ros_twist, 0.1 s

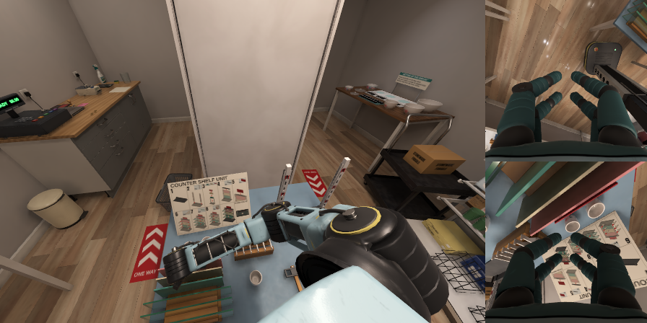R 423 -86 936, 34 -30 -89, 87 47 17, 12, tips 18 -14 131, 19 14 131, -19 14 131, -19 -14 131. L 205 501 1225, 0 0 -100, 0 -100 0, 12, tips 19 15 131, 19 -14 131, -19 -14 131, -19 14 131. Base. Head -40 40. Camera 117 -52 1628, 59 -49 -64, -64 -77 0

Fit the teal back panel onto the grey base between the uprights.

right_twist: {linear: {x: -0.051, y: 0.118, z: -0.019}, angular: {x: 0.70, y: 0.09, z: -1.37}}
right_gripper: {position: 0.012}
right_thumb: {thumb_x: 0.000, thumb_y: 0.000, thumb_z: 0.000}
right_index: {index_x: 0.000, index_y: 0.000, index_z: 0.000}
right_middle: {middle_x: 0.000, middle_y: 0.000, middle_z: 0.000}
right_ring: {ring_x: 0.000, ring_y: 0.000, ring_z: 0.000}
left_twist: {linear: {x: 0.000, y: 0.000, z: 0.000}, angular: {x: 0.00, y: 0.00, z: 0.00}}
left_gripper: {position: 0.013}
left_thumb: {thumb_x: 0.000, thumb_y: 0.000, thumb_z: 0.000}
left_index: {index_x: 0.000, index_y: 0.000, index_z: 0.000}
left_middle: {middle_x: 0.000, middle_y: 0.000, middle_z: 0.000}
left_ring: {ring_x: 0.000, ring_y: 0.000, ring_z: 0.000}
cmd_vel: {linear: {x: 0.000, y: 0.000}, angular: {z: 0.00}}
head: {pan: 0.00, tilt: 0.00}
